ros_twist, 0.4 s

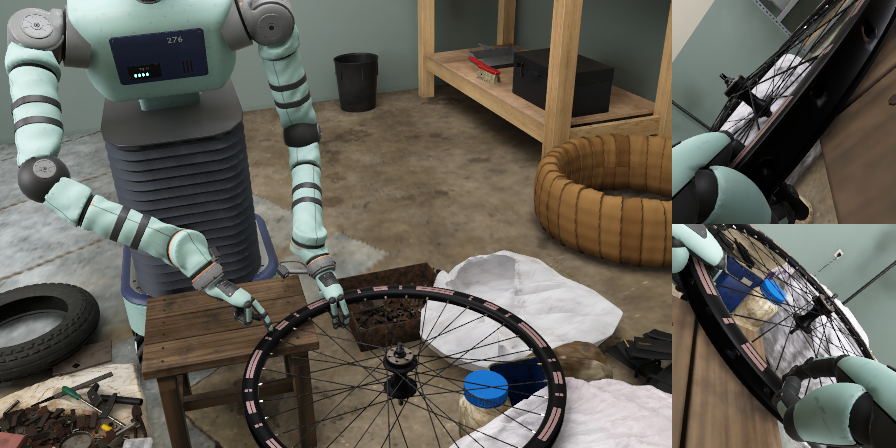R 534 77 329, 6 6 -100, 66 74 9, 0, tips 28 65 79, 24 92 102, 5 34 54. L 489 274 260, 27 7 -96, -93 -23 -28, 0, tips 10 -42 100, 17 -36 103, 1 -42 105. Camera 1664 36 1116, -87 19 -45, 24 97 -6

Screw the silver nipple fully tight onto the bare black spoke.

right_twist: {linear: {x: -0.002, y: -0.002, z: -0.020}, angular: {x: 0.00, y: 0.00, z: 0.00}}
right_gripper: {position: 0.000}
right_thumb: {thumb_x: 0.000, thumb_y: 0.000, thumb_z: 0.000}
right_index: {index_x: 0.000, index_y: 0.000, index_z: 0.000}
right_middle: {middle_x: 0.000, middle_y: 0.000, middle_z: 0.000}
left_twist: {linear: {x: 0.000, y: 0.000, z: 0.000}, angular: {x: 0.00, y: 0.00, z: 0.00}}
left_gripper: {position: 0.000}
left_thumb: {thumb_x: -0.002, thumb_y: 0.002, thumb_z: 0.002}
left_index: {index_x: 0.000, index_y: -0.007, index_z: 0.004}
left_middle: {middle_x: 0.000, middle_y: 0.000, middle_z: 0.000}
